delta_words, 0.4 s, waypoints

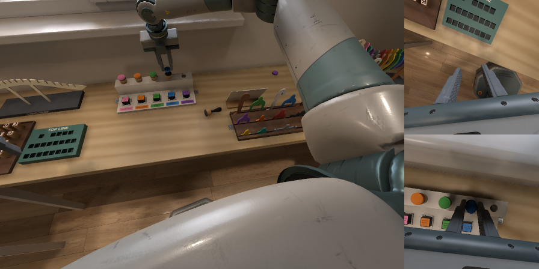R -157 428 620, -5 96 29, 99 0 16, 27. L -508 361 156, 0 100 0, 77 0 63, 50. Base. Camera 548, 0 85 53, 100 0 0

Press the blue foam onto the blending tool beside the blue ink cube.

R down 14 away 1 close 1 L right 0
